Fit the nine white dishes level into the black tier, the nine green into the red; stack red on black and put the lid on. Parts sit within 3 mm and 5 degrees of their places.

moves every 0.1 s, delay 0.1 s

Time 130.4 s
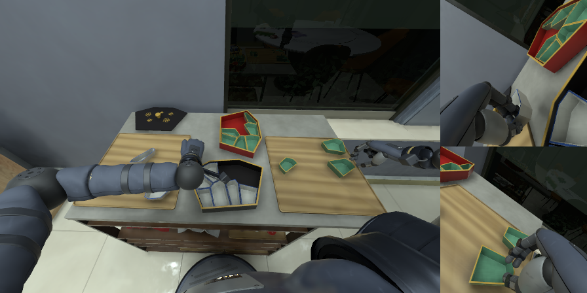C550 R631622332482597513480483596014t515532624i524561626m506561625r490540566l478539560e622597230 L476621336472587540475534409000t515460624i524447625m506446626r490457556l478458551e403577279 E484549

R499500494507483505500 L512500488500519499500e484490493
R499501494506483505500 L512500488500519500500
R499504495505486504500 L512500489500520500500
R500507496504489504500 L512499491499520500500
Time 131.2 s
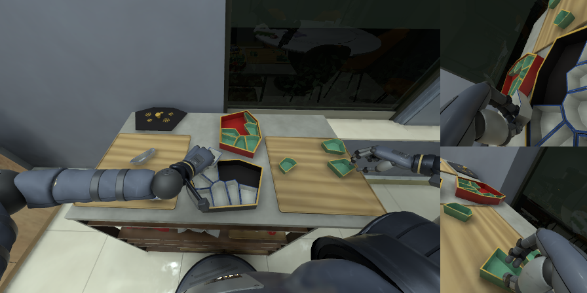C550 R630624328466593518452467582014t515532624i524561626m506561625r490540566l478539560e621599235 L488621327499587549429534438000t515460624i524447625m506446626r490457556l478458551e393569274 E484549

L513499494500519500500
L513499495500519500500
L514500496499520499500
L514500496499520499500
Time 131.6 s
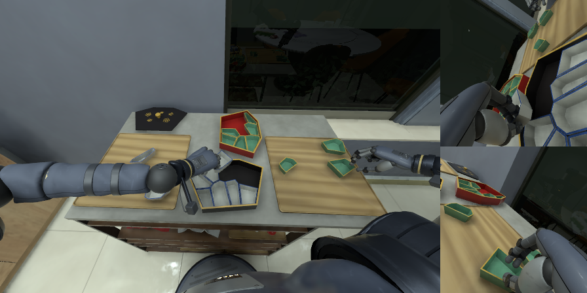C550 R630624328467593518453467582014t515532624i524561626m506561625r490540566l478539560e621599235 L494621324513587547414534461000t515460624i524447625m506446626r490457556l478458551e392562275 E484549

L514499497500519500500
L514500497500519500500
L514500498500519500500
L515499499500519500500
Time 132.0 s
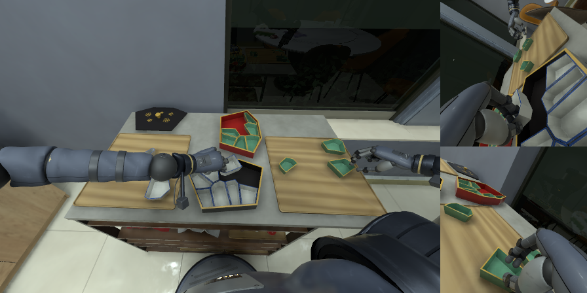C550 R630624328467593518453467582014t515532624i524561626m506561625r490540566l478539560e621599235 L501621323526587541407534488000t515460624i524447625m506446626r490457556l478458551e398552280 E484549

L516499499499519500500
L516500500499519500500
L515500501500519500500e527487513
L515500501500520500500
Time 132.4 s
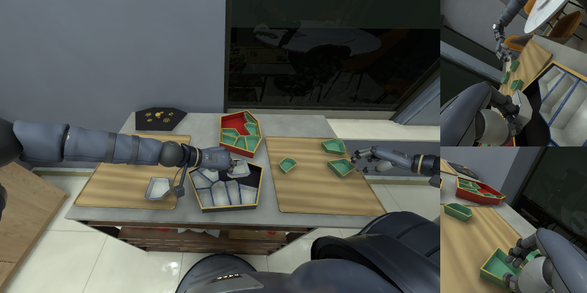C550 R630624328467593518453467582014t515532624i524561626m506561625r490540566l478539560e621599235 L508621322537587532407533515000t515460624i524447625m506446626r490457556l478458551e409543287 E484549

L516500502499520500500
L517499503500518499500e528502511
L515501502500515499500e520510508
L511502502500512500500e515513506
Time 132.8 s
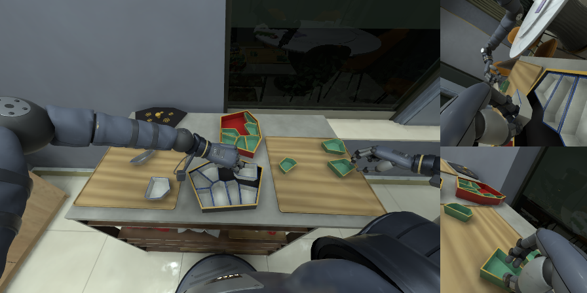C550 R630624328467593517453467582014t515532624i524561626m506561625r490540566l478539560e620599235 L516621323544587520415534541000t515460624i524447625m506446626r490457556l478458551e421544291 E484549

L505502501500507500500
R499500500 L501500500
hold
hold
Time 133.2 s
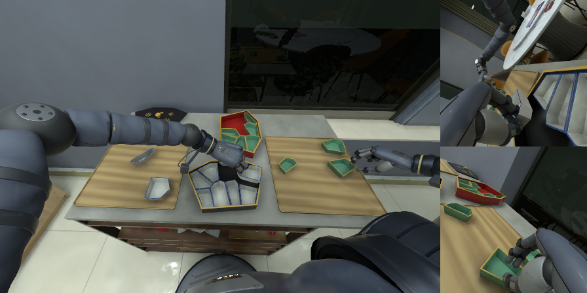C550 R630625328467593517453467582014t515532624i524561626m506561625r490540566l478539560e621599235 L518622323546587516419534548000t515460624i524447625m506446626r490457556l478458551e423546292 E484549

R499503500 L498506501500500496500
R498508500499501500500 L497513502499500492500
R498512500 L498518501499500493500
R499513500 L499519500
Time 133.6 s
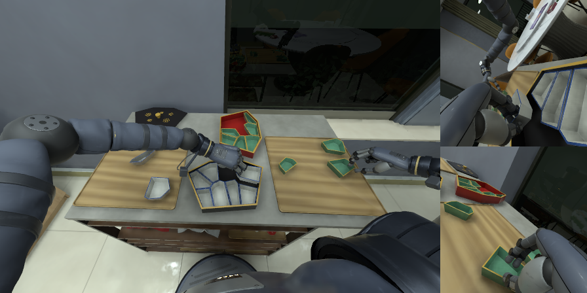C550 R630628328467593517453468582014t515532624i524561626m506561625r490540566l478539560e620600235 L518627324553584515422541548000t515460624i524447625m506446626r490457556l478458551e421555291 E484549

R500513499 L500517499
R501512499 L501514499
R500510499 L500511499
R499508500 L500509499
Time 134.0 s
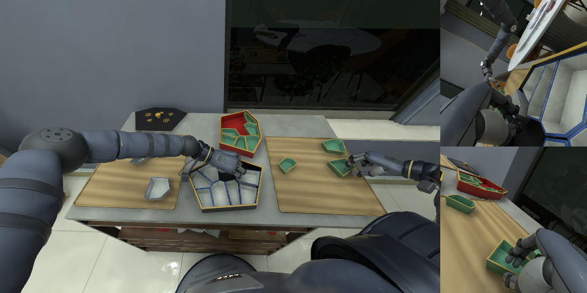C550 R629633328467593517453468582014t515532624i524561626m506561625r490540566l478539560e618602236 L517633323553583515422541548000t515460624i524447625m506446626r490457556l478458551e421560291 E484549

R500506500 L500505499
R500504500 L500503499
hold
hold
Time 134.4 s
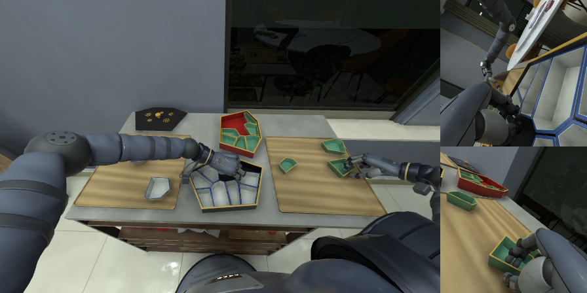C550 R629635328467593517453468582014t515532624i524561626m506561625r490540566l478539560e618603236 L517635323553583515422541548000t515460624i524447625m506446626r490457556l478458551e422561291 E484549

Rt500503501i500495500m500496500 Lt502490496i499505498m500506497
Rt500504501i500494500m500495500 Lt501496499i500502499m500502499
Rt500505500i500493500m500495500 Lt500501500i500499500m500499500
Rt500507500i500493500m500495500 Lt500502500i500498500m500498500
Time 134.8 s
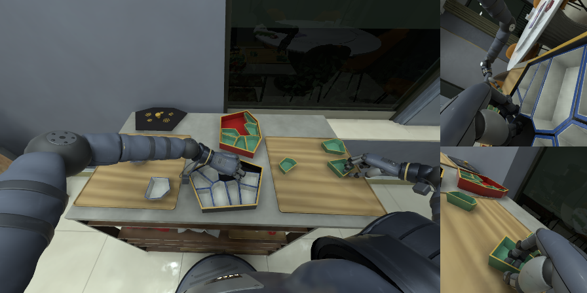C550 R629635328467593517453468582005t515536625i524555626m506557625r490540566l478539560e618603236 L518635323553583515422541548000t515461624i524446625m506445626r490457556l478458551e422561291 E484549

Rt500506500m500495500 Lt500503500i500497500m500497500
Rt500502500m500499500 Lt500504500i500496500m500496500
Rt501507497i499494498m500498498r500500499l500500499 Lt500505500i500494500m500495500r500500503l500501501
Rt501512495i498492497m500496497r500500497l501500497 Lr500501504l501502505
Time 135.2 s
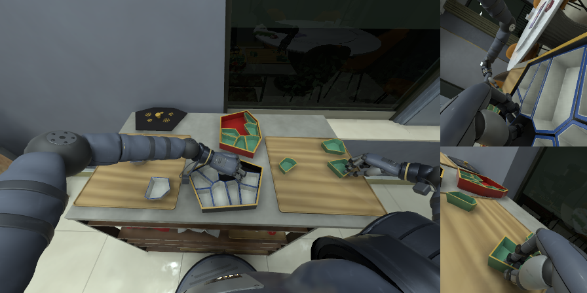C550 R630635328467593517453468582000t515538625i524552626m506554625r490540566l478539559e618603236 L518635323553583515422541548009t515465624i524441625m507440626r490457557l478459552e422561291 E484549

Rt502515493i497492496m499494496 Lr500502507l500501504
Rt502515494m499494497r500500497l501501497 Lt500501500r500501504
R500498500t502515495i498492497m499493497r500500497 L500499500r499499503l500500502
R500489500r500500497l500500498 L500492500r500500502
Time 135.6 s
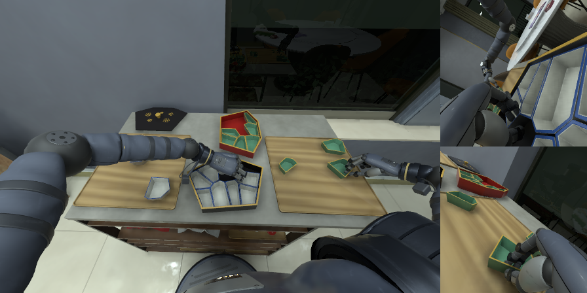C550 R629635328467593517453468583000t515540624i524552626m506554625r490540562l479540556e618603236 L518635323553583515422541548014t515467624i524439625m507439626r490459563l478460556e422561291 E484549

R500478500i498491497r500500497l500500498 L500484500r500500502
R498471503501501499500e507490497 L498478500500499500500l501500502
R494470507500502500500r500501497l500501498 L494477500500497500500r500501501
R486477516500506500500 L488481501500493501500r500501501
